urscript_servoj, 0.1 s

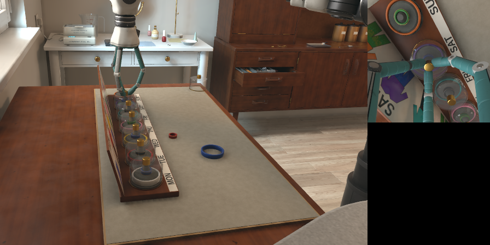R joints 107 66 -111 62 -81 81 74, 594 -543 76, 1 -1 -100, -19 98 -1, 10, tips 0 -12 198, 11 5 198, -9 5 198. Torso joints 267. Base. Camera 1024 430 438, -52 -76 -40, -84 54 6
servoj([1.8645, 1.1478, -1.9446, 1.0874, -1.4169, 1.4173, 1.2898])
rq_move(240)
set_thumb([0.000, -0.012, 0.198])
set_index([0.011, 0.005, 0.198])
set_middle([-0.009, 0.005, 0.198])
set_torso([0.267])
set_base([0.000, 0.000, 0.0000])

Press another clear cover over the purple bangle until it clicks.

servoj([1.8308, 1.1371, -1.9481, 1.0685, -1.4056, 1.3879, 1.2783])
rq_move(255)
set_thumb([0.000, 0.000, 0.194])
set_index([-0.004, -0.003, 0.192])
set_middle([0.006, -0.003, 0.192])
set_base([0.000, 0.000, 0.0005])
